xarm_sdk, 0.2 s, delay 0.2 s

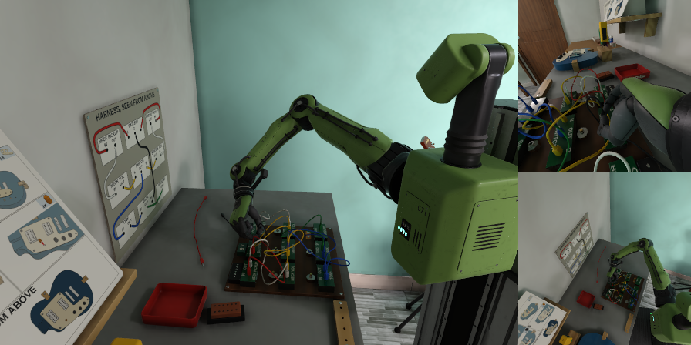R 385 -313 857, -41 48 -77, 73 68 4, 0, tips 17 36 106, 20 54 108, 7 45 62, -10 43 56. Base. Camera 546 500 1412, -19 -91 -38, -98 21 -2
arm.set_servo_cartesian([385.1, -313.3, 856.9, 177.1, -39.1, 134.8])
arm.set_gripper_position(0)
arm.move_thumb(17.4, 35.7, 106.1)
arm.move_index(20.4, 53.9, 108.4)
arm.move_middle(6.9, 45.1, 61.8)
arm.move_ring(-9.9, 42.9, 55.9)
base.move(0.0, 0.0, 0.0)

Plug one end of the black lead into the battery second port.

arm.set_servo_cartesian([385.0, -313.3, 856.9, 177.1, -39.1, 134.8])
arm.move_thumb(18.9, 45.6, 101.1)
arm.move_index(20.8, 43.6, 101.8)
arm.move_middle(6.9, 45.2, 61.7)
arm.move_ring(-9.9, 43.6, 55.4)
